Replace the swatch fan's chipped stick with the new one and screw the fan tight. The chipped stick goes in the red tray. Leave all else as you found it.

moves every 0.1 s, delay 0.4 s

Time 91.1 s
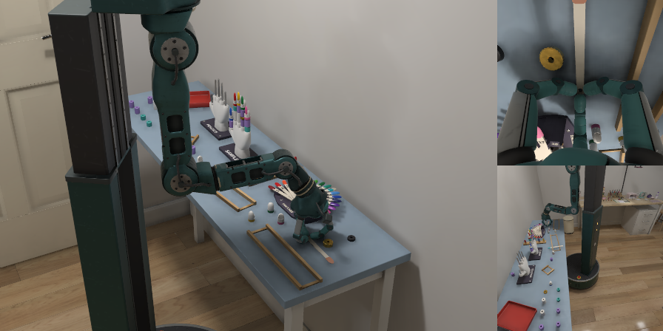C530 R538770620500600500400500507011t500486637i513507638m490506638e455713610

R500490500
R501492500
R501495500
R500498500
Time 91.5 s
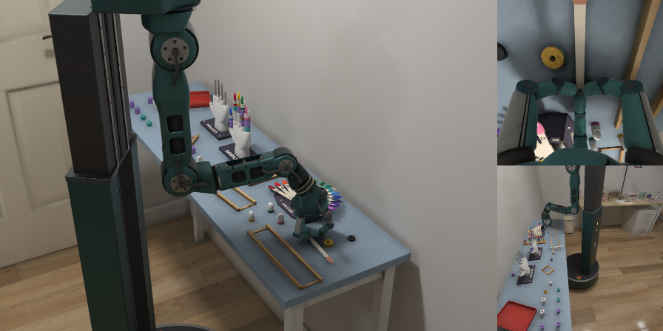C530 R538768620500600500400500507011t500486637i513507637m489506636e455713610

hold
hold
R509499492500505500500
R519499485500512500500m500499500
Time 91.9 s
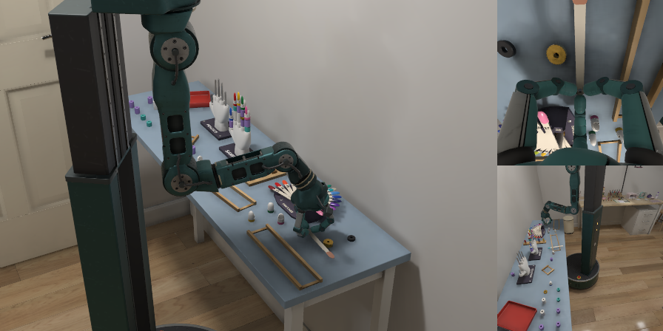C530 R538765620500600500400500507011t500486637i513507637m489506636e455713610

R528499483500519500500
R533500485500524500500
R538499490500529500500i498498498
R539499495499531500500
